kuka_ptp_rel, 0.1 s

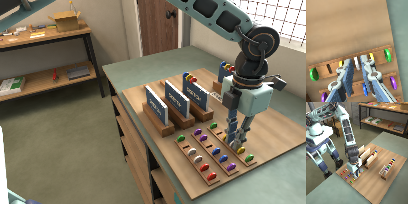R joints -9 66 -44 77 49 57 -33, 605 -167 43, 1 0 -100, -20 -98 0, 17. Torso joints 434. Base. Camera 212 -377 457, 45 70 -56, 81 -58 -7

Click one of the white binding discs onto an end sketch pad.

PTP_REL {A1 0.02, A2 0.03, A3 0.02, A4 -0.05, A5 -0.01, A6 0.02, A7 0.02}
GRIP(0.0)
